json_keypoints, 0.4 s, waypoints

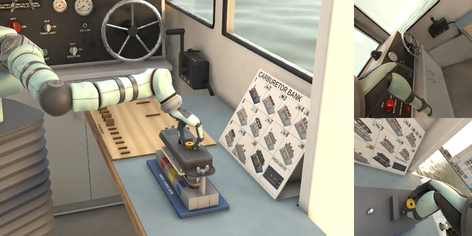R 216 -725 160, 0 0 -100, 22 -98 1, 23, tips 13 21 104, 18 56 105, 3 56 105. L 440 369 383, 0 0 -100, -100 0 0, 81, tips 13 10 103, 18 -89 104, 3 -89 105. Base. Camera -817 -1516 786, 72 58 -39, 63 -78 0
{"right": {"points": [215.9, -724.6, 279.8, 211.6, -704.3, 159.7, 221.0, -746.0, 159.9], "thumb": [13.0, 20.8, 104.2], "index": [18.1, 56.3, 105.5], "middle": [2.8, 56.1, 105.4]}, "left": {"points": [439.9, 368.2, 502.9, 389.8, 368.6, 382.8, 490.4, 368.5, 383.0], "thumb": [12.7, 10.3, 103.3], "index": [17.8, -89.0, 104.3], "middle": [3.5, -89.5, 105.3]}, "base": [0.0, 0.0, 0.000]}

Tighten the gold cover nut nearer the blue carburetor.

{"right": {"points": [215.9, -724.2, 279.6, 214.6, -713.0, 159.5, 218.0, -736.3, 159.6], "thumb": [15.3, 45.8, 95.3], "index": [17.3, 38.6, 99.2], "middle": [3.7, 46.1, 101.2]}, "left": {"points": [439.8, 369.0, 503.0, 389.2, 368.8, 383.1, 489.8, 368.8, 382.9]}, "base": [0.0, 0.1, 0.000]}
